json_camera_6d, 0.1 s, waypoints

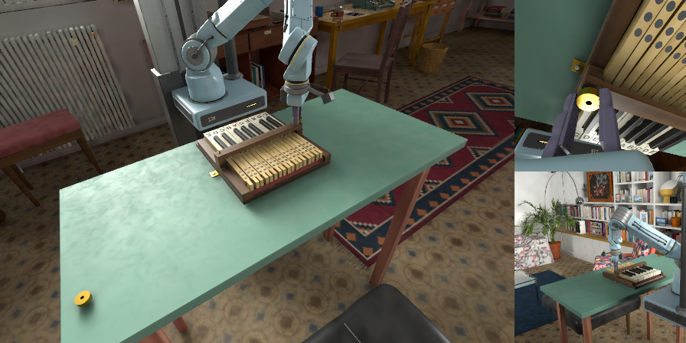R 115 -154 789, 7 77 63, -36 61 -70, 24. Base. Camera 479, -8 -77 -63
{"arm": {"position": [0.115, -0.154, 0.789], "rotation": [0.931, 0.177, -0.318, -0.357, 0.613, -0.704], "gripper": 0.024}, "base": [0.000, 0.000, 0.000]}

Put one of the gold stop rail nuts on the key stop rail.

{"arm": {"position": [0.108, -0.156, 0.794], "rotation": [0.485, 0.532, -0.694, -0.872, 0.355, -0.337], "gripper": 0.020}, "base": [0.000, 0.000, 0.000]}
